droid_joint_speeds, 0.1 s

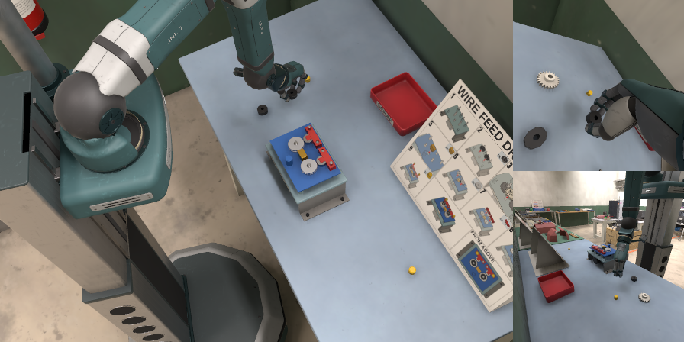R joints -39 74 105 -37 0, 437 324 917, 1 1 -100, 78 63 1, 23, tips 15 26 124, 24 62 125, 6 64 125. Torso joints 937. Base. Camera 315 -617 2138, -1 51 -86, 98 -18 -12

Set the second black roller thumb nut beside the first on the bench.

[-0.06, 0.38, -0.42, 0.04, 0.05, 0.92, 0.000, 0.000, 0.000, 0.000, 0.000, 0.000, 0.000, 0.000, 0.000, 0.000, 0.000, 0.000, 0.00]
